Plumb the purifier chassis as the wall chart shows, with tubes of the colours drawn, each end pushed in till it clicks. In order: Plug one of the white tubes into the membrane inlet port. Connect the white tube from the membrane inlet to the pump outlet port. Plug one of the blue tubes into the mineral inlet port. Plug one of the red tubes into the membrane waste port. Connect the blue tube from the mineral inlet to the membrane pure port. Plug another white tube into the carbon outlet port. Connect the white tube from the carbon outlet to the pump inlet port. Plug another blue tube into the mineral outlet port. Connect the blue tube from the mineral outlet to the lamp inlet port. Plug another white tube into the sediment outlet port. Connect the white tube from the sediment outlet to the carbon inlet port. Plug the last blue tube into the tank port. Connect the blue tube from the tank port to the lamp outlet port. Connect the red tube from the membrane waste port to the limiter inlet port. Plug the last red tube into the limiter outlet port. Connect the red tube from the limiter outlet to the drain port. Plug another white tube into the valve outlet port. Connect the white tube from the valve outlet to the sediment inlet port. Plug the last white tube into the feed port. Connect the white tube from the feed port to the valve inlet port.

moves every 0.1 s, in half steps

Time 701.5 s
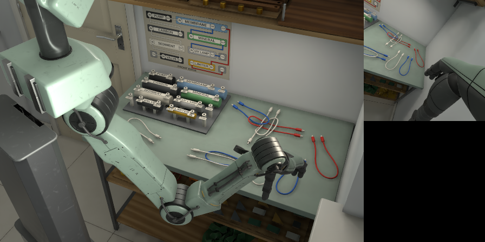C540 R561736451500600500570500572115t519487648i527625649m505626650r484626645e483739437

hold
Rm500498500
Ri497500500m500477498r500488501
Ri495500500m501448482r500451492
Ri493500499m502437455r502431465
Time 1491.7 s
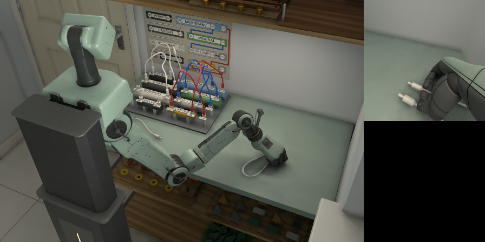C540 R586813551521594528571505429000t523542629i525568630m508552589r487548580e477788516

Rt500503500i500496501
Rt499504500i500496500
Ri500496500
Rt499500500i500495500
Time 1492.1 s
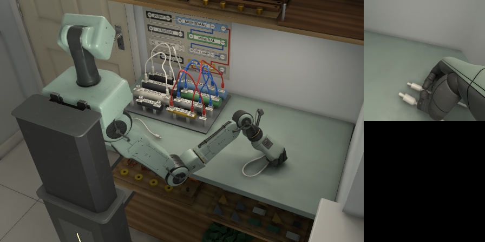C540 R586813550521594528570505429000t523544629i525565631m508552589r487548580e477788516

R500508500t500505498i501495498m500500499r500500499
R497502501t502514492i503487492m500500497r500500497
R497494501t503523487i505480486m500500496r500500496
R500480500t503525485i505479485m500500496r500500496
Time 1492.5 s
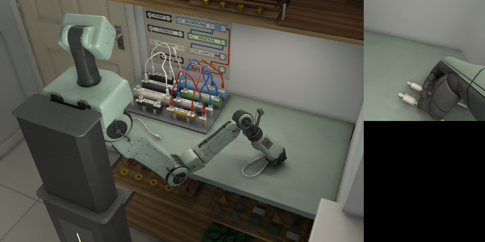C540 R586813551521594527570505429000t523545628i525562629m508552587r487549577e477788516

R500468500t503521488i504483489m500500496r500500496
R500462500t502516491i503487492m500500496r500500497
R500462500t501512494i502490495m500500496r500500497
R503476499t501510495i502492496m500500496r500501497
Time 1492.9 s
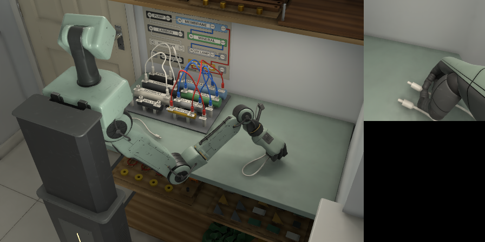C540 R586805550521594528570505429000t523545629i525562630m508552581r487549573e480786517

Rt501511494i502491495m500500496r500501497
R500500500t501513493i502490494m500500497r500501497
Rm500501497r500501497
hold
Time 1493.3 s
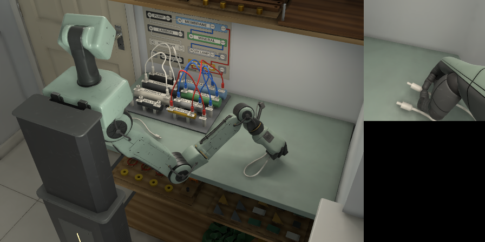C540 R586804550521594527570505429000t523545629i525562630m508553577r487550569e480786517

Rm500501499r500502499
R499500502
hold
R499500502
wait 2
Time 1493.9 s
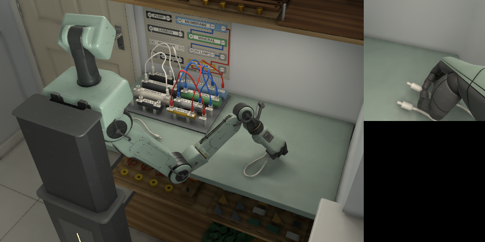C540 R586804551521594527570505429000t523545629i525562630m508554576r487552568e480786517

R498482499500498500500
R497462501498498499500
R492442504494494498500
R487430506488488498500
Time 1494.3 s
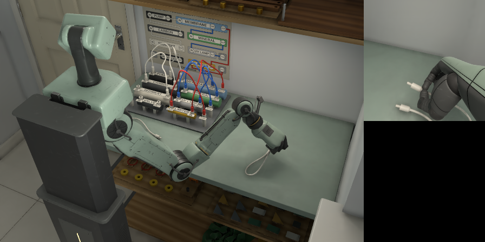C540 R584795551521594525573502432000t523545629i525562630m508554576r487552568e481785518

R480416510482484498500t501514492i502489493
R470410515475480498500t502516491i503486492
R462410519473476497500t502519489i503484490
R456414523472474497500t502521487i503482488
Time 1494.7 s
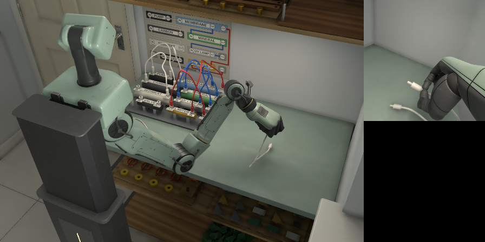C540 R577775554521597511583489445000t523545629i525562630m508554576r487552568e484781524

R450422523472476497500t503522486
R447430524471476498500i504481487
R445436525469476498500t503523486
R442438527469476498500t503523485i505480486
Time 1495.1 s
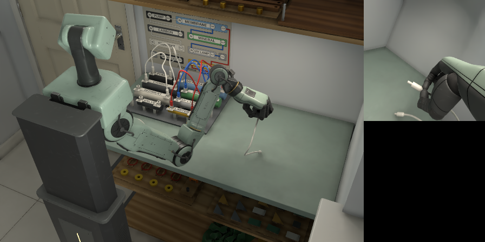C540 R566760558523597493591476465000t523546629i526562630m508554576r487552568e482778532

R439442530469478498500t503524485
R439446530469478498500i505479485
R436448531469478498500t503524484
R435450530469478498500t503525484
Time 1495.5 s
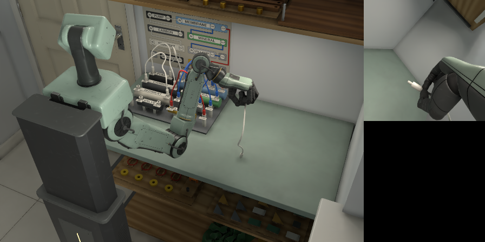C540 R552748564528593476594468487000t523546629i525562630m508554576r487552568e477776542

R435454530469478498500
R434456532469478498500
R431456534469478498500
R431458534467480497500
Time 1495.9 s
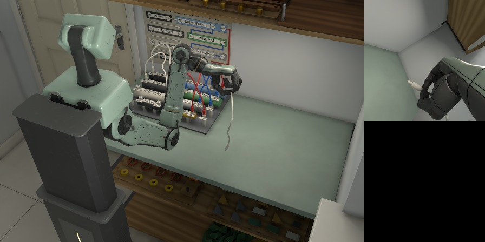C540 R538738570536585460593466511000t523546629i525562630m508554576r487552568e469774551

R431460534467480497500
R429462533467480497500
R429464533467482497500i505478484
R432466532467482497500
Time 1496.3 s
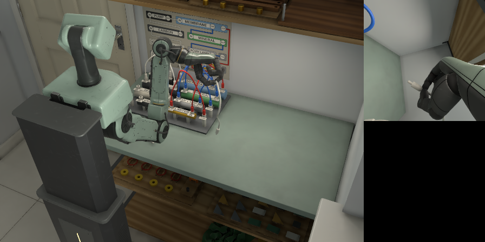C540 R523729577545572447589469533000t523546629i525562630m508554576r487552568e459772559

R434466532467482497500
R434468532467484497500
R434470532467484497500t503523485i505479485r500500499
R434472532467484497500
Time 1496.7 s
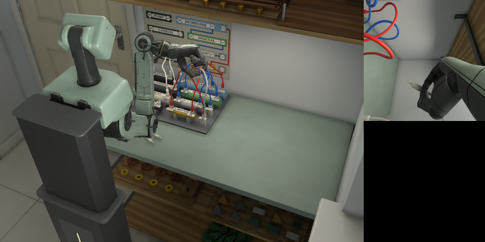C540 R508721584554556437583477551000t523546629i525562630m508554576r487552567e447770564

R436476531466484499500t502520488i504482488m500501499
R439480530466486499500t501516491i503485491
R443486529466488499500t501514492i503487492
R449492527468488502500t500512493i502489493
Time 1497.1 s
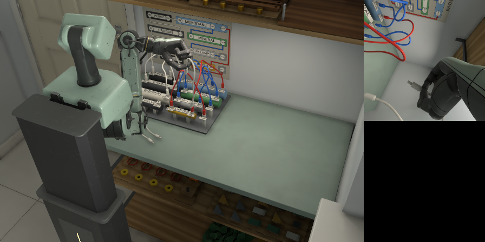C540 R496717590562538431576492564000t523546629i525563631m508555575r487552567e437768567

R456504523474490502500
R466514518480492502500
R480522510
R490524505m500499501
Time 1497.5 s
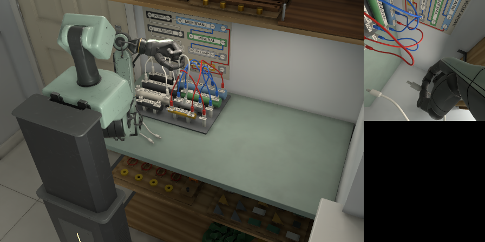C540 R489719593565531430573500568000t524546629i528562631m508555575r487552567e431769566

R497518501
R500506500
hold
hold
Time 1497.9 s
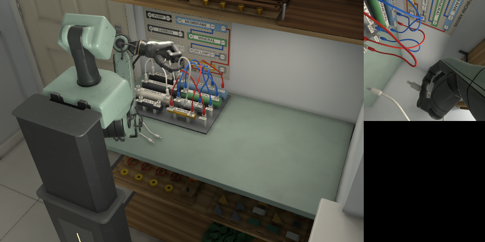C540 R489721594565531430573500568000t524546629i528562631m508554576r487552567e431770565

hold
hold
R501500498
hold
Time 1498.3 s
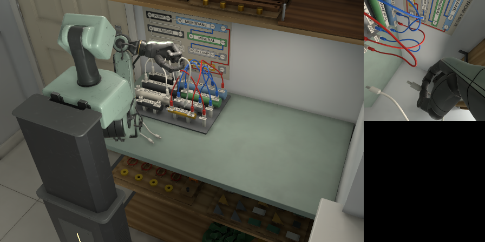C540 R489721593565531430573500568000t524546629i528562631m508554576r487552567e431770565

hold
hold
hold
hold
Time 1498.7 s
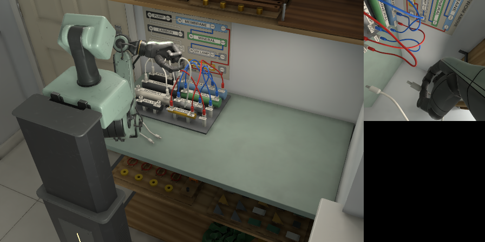C540 R489721593565531430573500568000t524545629i528563631m508554576r487552567e431771565

B500500499
Rt500513493 B499500493
B498500485
B498500477
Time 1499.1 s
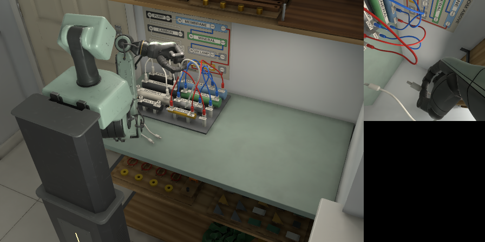C540 R492721591563531428575500566000t524546629i528563631m508554576r487552567e433771564

R503498497 B497500470
B496500463
B495500457
R501500498 B495500451
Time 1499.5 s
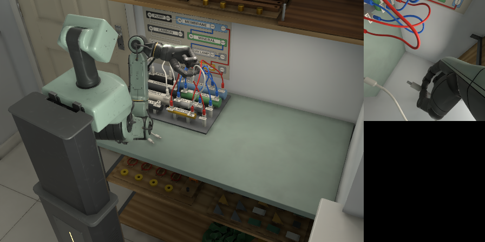C540 R505721580554531422583500557000t524546629i528563631m508554576r487552567e442771561

B494500446
B493500443
B493500439
R501498498 B493500436
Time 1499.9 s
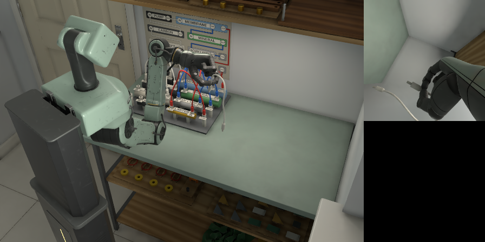C540 R521721561539531413591500541000t524545629i528563631m508554576r487552567e455771554

B493500434
B493501433
B493501432
B493501434
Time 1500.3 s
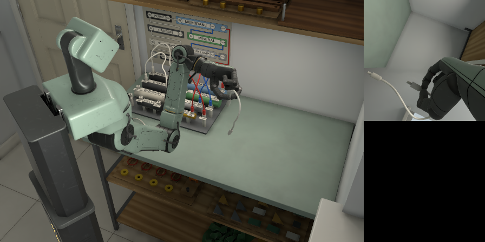C540 R536721536520531407598500521000t524545629i528563631m508554576r487552567e470771543

B493501436
B493500438
B493500441
B494500445
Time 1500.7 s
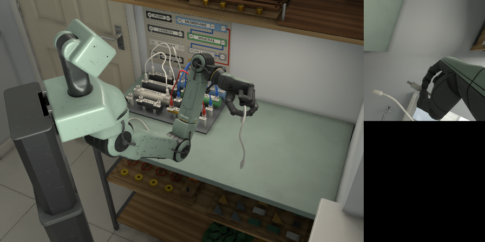C540 R544721512502531405600500503000t524545629i528563631m508554576r487552567e480771531

B494500449
R499500502 B495500455
B496500461
B496500468
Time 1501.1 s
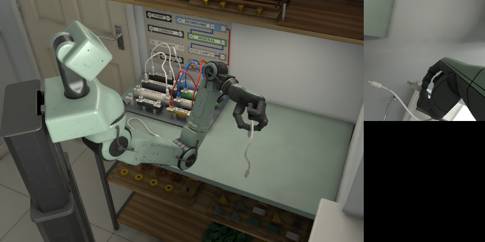C540 R546721494490531406599500489000t524545630i528563631m508554576r487552567e487771520

B497500475
B498500482
R499500504 B499500489
Ri500488493 B498500496
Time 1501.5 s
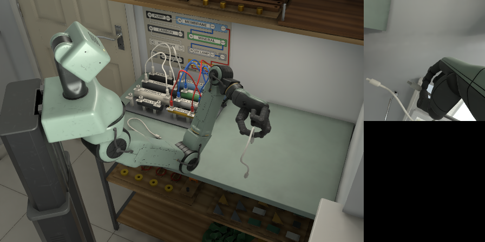C540 R547721487485531406599500485000t524545630i528563631m508554576r487552567e489771516

B492500500
Ri501489494 B480500501
B468500500
B458500499
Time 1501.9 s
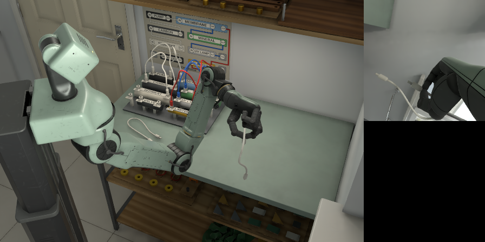C540 R537721486485531406599500485000t523545630i525563631m508554576r487552567e481770514

B451500499
B447500499
B446500499
B447500499
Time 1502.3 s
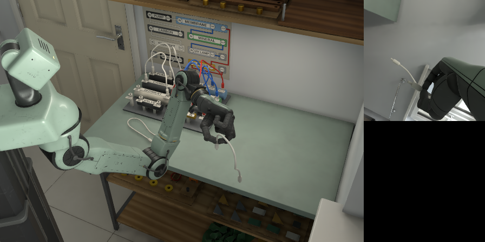C540 R514721481485531406599500484000t523545630i525563631m508554576r487552567e458770510

B452500500
B460500500
B470500500
R506502500499500502500 B481500500
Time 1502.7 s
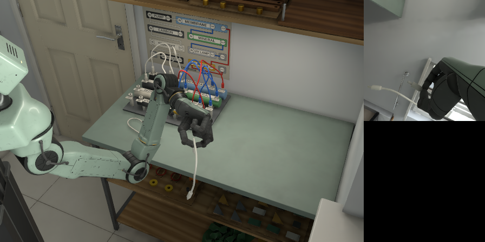C540 R497721478485531406599500485000t523545630i525563631m508554576r487552567e441771506

hold
B501500504
B503500510
Rt501514492i503488493 B503500517
